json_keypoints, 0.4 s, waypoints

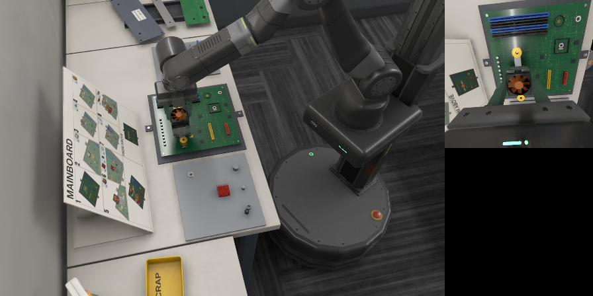R 558 -279 936, 0 0 -100, -91 42 0, 51. Base. Camera 948 420 1882, -36 -45 -82, -79 61 1
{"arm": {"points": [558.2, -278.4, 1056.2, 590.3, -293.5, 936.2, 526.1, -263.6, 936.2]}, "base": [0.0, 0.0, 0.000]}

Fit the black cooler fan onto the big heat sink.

{"arm": {"points": [558.4, -277.7, 1049.0, 586.2, -290.7, 929.0, 530.9, -264.9, 929.0]}, "base": [-0.1, 0.1, 0.000]}
